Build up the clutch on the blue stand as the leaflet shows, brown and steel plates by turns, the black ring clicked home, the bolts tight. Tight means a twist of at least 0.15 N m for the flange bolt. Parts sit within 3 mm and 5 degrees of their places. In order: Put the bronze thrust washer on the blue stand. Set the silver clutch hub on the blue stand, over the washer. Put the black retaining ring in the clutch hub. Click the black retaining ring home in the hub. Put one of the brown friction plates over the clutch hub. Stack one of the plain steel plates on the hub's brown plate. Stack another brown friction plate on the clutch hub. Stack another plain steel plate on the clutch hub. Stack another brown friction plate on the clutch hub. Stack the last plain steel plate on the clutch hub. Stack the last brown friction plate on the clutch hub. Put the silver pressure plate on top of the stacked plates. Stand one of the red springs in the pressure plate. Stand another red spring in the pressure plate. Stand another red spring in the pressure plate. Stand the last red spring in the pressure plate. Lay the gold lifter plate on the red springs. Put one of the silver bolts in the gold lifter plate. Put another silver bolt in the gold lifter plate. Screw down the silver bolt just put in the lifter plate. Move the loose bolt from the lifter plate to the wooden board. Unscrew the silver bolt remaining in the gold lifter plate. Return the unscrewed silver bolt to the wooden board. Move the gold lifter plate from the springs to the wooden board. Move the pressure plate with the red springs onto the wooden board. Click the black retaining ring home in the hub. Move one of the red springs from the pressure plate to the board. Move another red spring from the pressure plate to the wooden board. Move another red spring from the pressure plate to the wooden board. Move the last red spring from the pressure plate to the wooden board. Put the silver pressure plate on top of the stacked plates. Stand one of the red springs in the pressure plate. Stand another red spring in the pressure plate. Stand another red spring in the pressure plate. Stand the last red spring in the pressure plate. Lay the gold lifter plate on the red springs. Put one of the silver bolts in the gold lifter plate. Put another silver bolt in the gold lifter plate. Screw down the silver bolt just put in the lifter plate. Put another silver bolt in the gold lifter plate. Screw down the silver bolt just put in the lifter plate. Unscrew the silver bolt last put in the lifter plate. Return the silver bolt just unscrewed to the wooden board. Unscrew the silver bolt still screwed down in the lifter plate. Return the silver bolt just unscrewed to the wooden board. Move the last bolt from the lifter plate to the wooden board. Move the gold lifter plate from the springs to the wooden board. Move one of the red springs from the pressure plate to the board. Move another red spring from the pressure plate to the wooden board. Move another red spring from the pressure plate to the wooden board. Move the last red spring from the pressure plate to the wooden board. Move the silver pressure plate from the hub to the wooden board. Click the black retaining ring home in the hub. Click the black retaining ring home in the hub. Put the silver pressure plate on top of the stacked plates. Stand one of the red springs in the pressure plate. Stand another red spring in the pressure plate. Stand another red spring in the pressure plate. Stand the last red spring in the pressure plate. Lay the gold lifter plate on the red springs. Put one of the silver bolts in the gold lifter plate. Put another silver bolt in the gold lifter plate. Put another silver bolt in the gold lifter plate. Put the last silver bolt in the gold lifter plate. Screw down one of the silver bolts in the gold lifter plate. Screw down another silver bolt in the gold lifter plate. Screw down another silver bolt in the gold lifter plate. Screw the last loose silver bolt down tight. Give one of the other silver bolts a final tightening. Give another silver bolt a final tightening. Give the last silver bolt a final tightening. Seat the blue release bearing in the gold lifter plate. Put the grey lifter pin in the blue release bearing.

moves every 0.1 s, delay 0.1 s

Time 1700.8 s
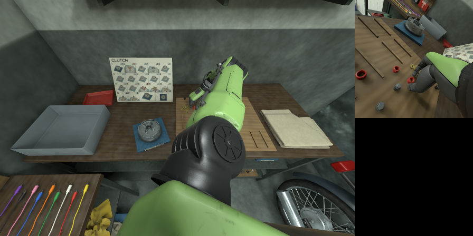C552 R534652393500600499405500469014t515526625i515568625m506543573r490541566e552561347 E434552

R499476498e500477500
R500475498e500477500
R500478499e500478500
R500484500e500482500
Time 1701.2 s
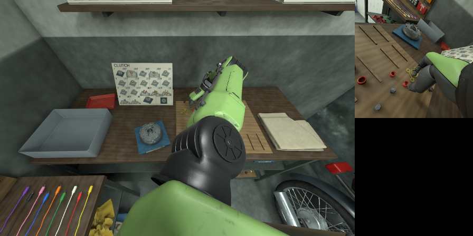C552 R534651393500600499405499469015t515526625i515568625m506543574r490541566e552562348 E434552

Re500492500
hold
R500500500
hold
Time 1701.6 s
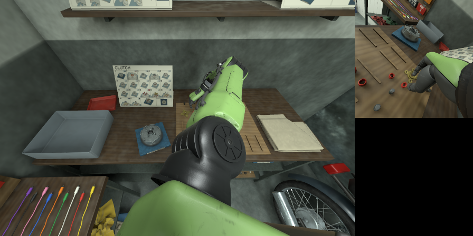C552 R534652393500600500405500470015t515526625i515568625m506543574r490541566e552561348 E434552

hold
Rt500499500i500501501
Rt500491501i500511502
Rt500478501i500524501
Rt500468499i500530499
Rt500470497i500527496
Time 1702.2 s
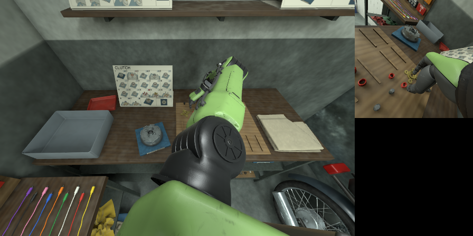C552 R534652393500600499405500469029t515517626i515579627m506544574r490541566e552561348 E434552

hold
Rt500492498
hold
hold
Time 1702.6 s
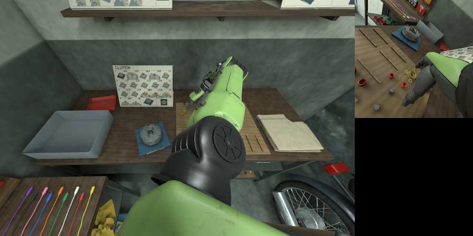C552 R534652393500600499405500469070t515488623i515602625m506544574r490541566e552561348 E434552

hold
R489503497t500504501i500498500
R476507494500499500500t500515502i500490501
R463509491t500516499i500489500
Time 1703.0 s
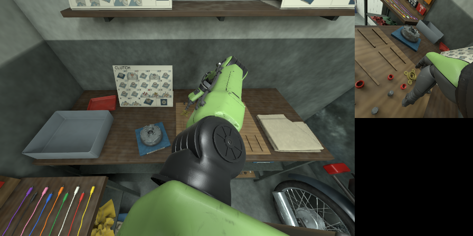C552 R530653392500600499405499469067t515490623i515600626m506544574r490541566e551561348 E434552

R455509487500499500500t500514496
R451508484500499501500t500510490i500492491
R451506482t501511484i501488482
R452504481t501510487i501489484
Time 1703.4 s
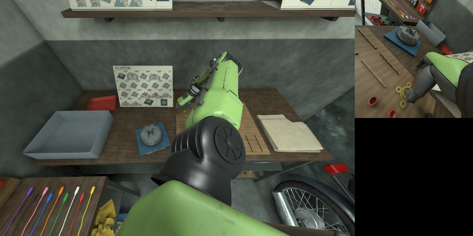C552 R511657386499600499405499468040t515509618i515585621m506544574r490541566e547558350 E434552

R452500480500500502500t500505492i500498493
R452498478501499503500t500501498i500500499
R453495476t500503499i501497498m500500499r500500499
R454490475500499502500t500502499i500498498m500500501r500500501
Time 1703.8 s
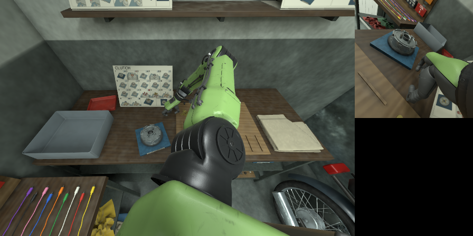C552 R490657377497600500406497467030t516516607i516579609m506544574r490541566e541554352 E434552

R456485475t500502499i500499500m499500500r500499500
R459480475497499502500i500499500m500500501r500500501
R462477473495498503500t500499500i500499500
R467483467496498502500
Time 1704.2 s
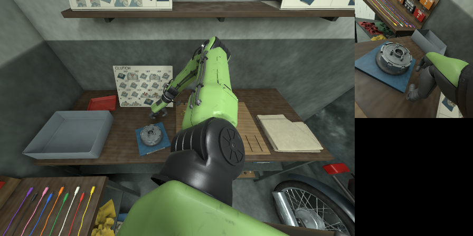C552 R471650366495600498406495466026t516519606i516576608m506544574r490540566e534548354 E434552

R474491461
R484500460500501499500
R493506463503502498500
R499507472503502497500
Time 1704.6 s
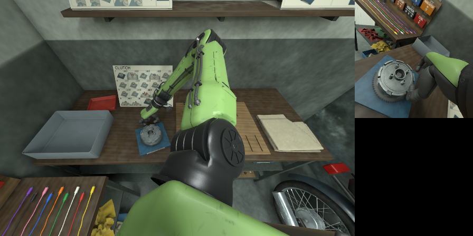C552 R462647350496600496406495466027t516518606i516576608m506544574r490541566e529544355 E434552

R502505481502502497500
R502504489502501498500
R501503493
hold
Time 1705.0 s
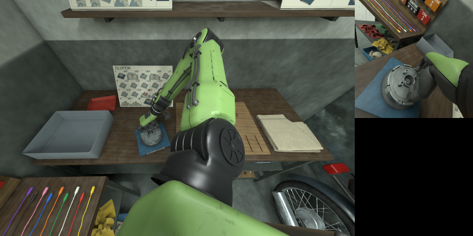C552 R462650343500600500405500468027t516518606i516576608m506544574r490541566e527543355 E434552

hold
hold
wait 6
R500501500
R500502500
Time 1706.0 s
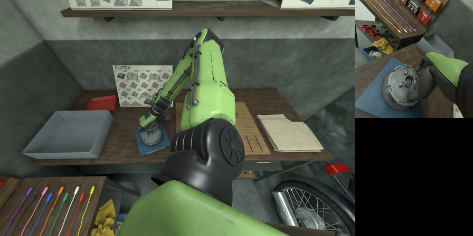C552 R462650342500600500405500467027t516518606i516576608m506544574r490541566e527543355 E434552

R500503499
R500503499
R500504500
R500504500
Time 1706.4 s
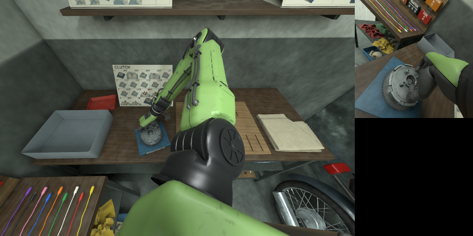C552 R462650342500600500405500467027t516518606i516576608m506544574r490541566e527543355 E434552

R500504500
R500504500
R500505500
R500505499
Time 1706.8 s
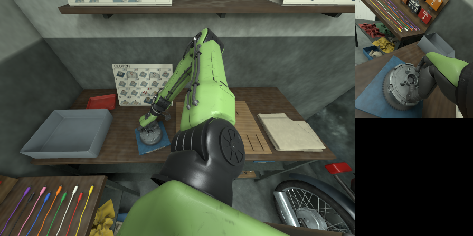C552 R462650342500600500405500467027t516518606i516576608m506544574r490541566e527543355 E434552

R500505499
R500505500
R500504500
R500503500
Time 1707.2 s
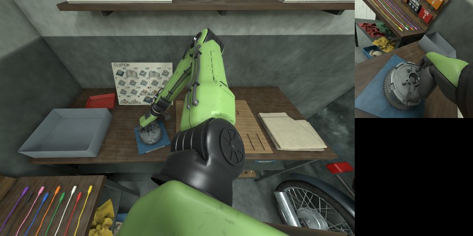C552 R463650342500600500405500467027t516518606i516576608m506544574r490541566e527543355 E434552

R500503500
R500503500
R500503500
hold
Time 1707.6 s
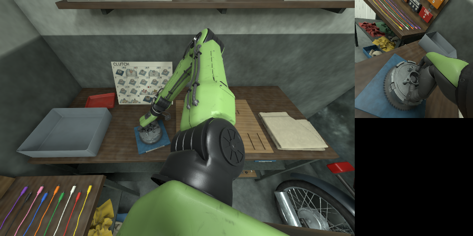C552 R463650342500600500405500467027t516518606i516576608m506544574r490541566e527543355 E434552

hold
R500501500
hold
hold
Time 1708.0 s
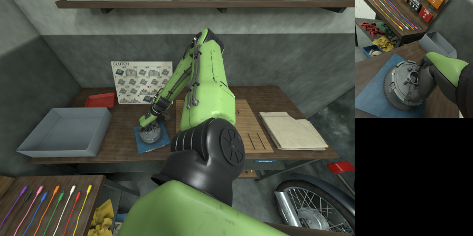C552 R462650342499600500405499467027t516518606i516576608m506544574r490541566e527543355 E434552

R500501500500500499500t500501500i500498500
Rt501505500i501495500
Ri501495500
Ri501495500
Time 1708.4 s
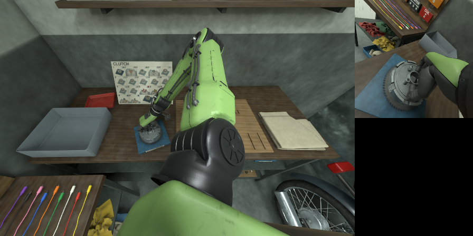C552 R462650342500600500405500467023t516520606i517573608m506543574r490541566e527543355 E434552

Rt500498500i500499500
Rt499500499i500497498m500500499r500500499
Rt500504499i501495498m500500497r500500497
Rt500506499i501495498m500500497
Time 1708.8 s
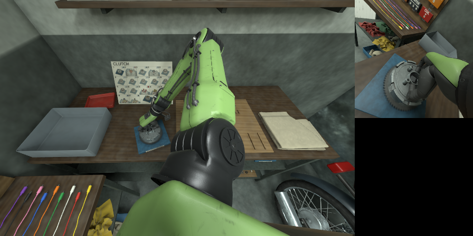C552 R462650342500600500405500467022t516520606i517571607m507543573r490541566e527543355 E434552

Rm500500497r500500497
R501500500t501507498i501494498m500500497r500500497
Rm500500497
Rt500505499i500495499m500500497r500500497
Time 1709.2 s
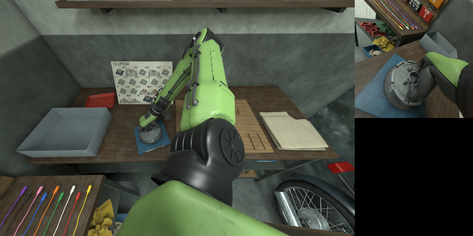C552 R462650342500600500405500467020t517522606i517570607m506544569r490541562e527543355 E434552

Rt500504499m500500497r500501497
Rt500503499
Rt500501499i500498499m500500499r500500501
Rt500499500i501500500m500500502
Rt500498500i500502500
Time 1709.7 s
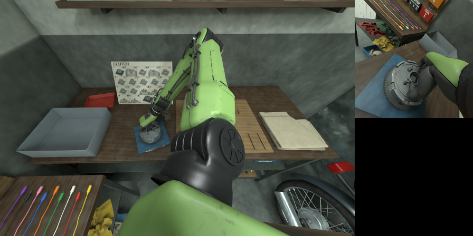C552 R463650342500600500405500467020t517522607i517571608m506544566r490541559e527543355 E434552

Rt499497500i500503500
Rt498496500i499504499
Rt500497500i500503500
hold
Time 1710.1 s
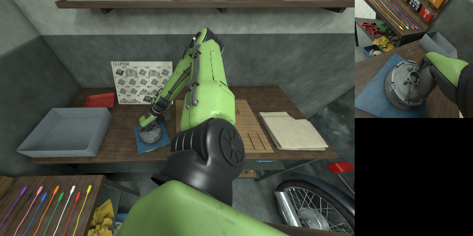C552 R463650342500600500405500467026t516518607i517575607m506544568r490541560e527543355 E434552

hold
hold
R499499500500496500500
R499498500500493500500
R499498500500492500500m500500501r500500501
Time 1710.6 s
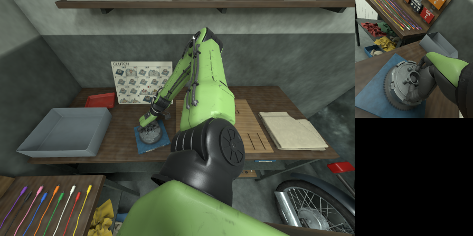C552 R462650342500600500407500464028t517517607i517576608m506544568r490541560e526543355 E434552

R500498499500492500500i499501500m500500503r500499503
R500498500500494500500m500500504r500499504
R500499500500497500500m500500504r500500504
hold
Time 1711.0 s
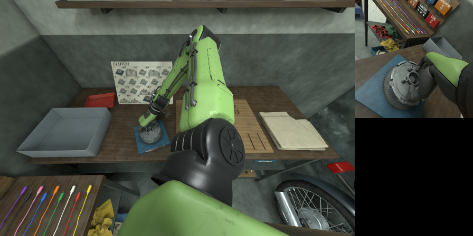C552 R462649342500600500411500455028t517517607i516576608m506544572r490540564e524541355 E434552

Rm500500502
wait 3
R500501500
R500502500
R500503500
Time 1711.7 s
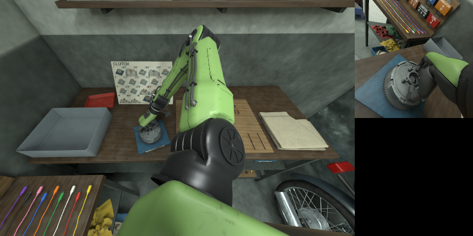C552 R462649342500600500411500455028t517517607i516576608m506544574r490541565e524541355 E434552

R499503500
hold
hold
hold
